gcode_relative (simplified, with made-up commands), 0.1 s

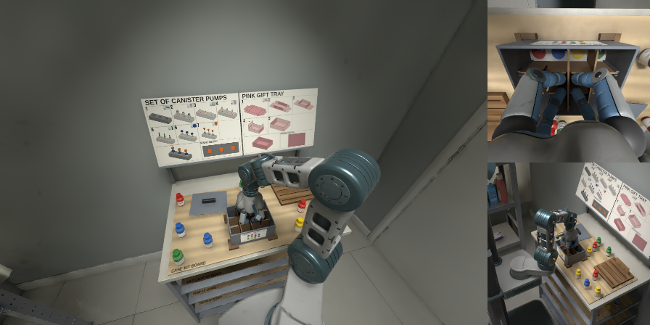R 434 25 90, 2 1 -100, 69 72 2, 23, tips 0 -21 157, 20 0 157, 0 21 157, -21 0 157. Base. Camera 25 144 704, 78 -18 -60, -22 -97 0

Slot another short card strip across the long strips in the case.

G91 G1 X-0.1 Y-0.9 Z2.8 A0.0 B0.0 C0.0 S24.6
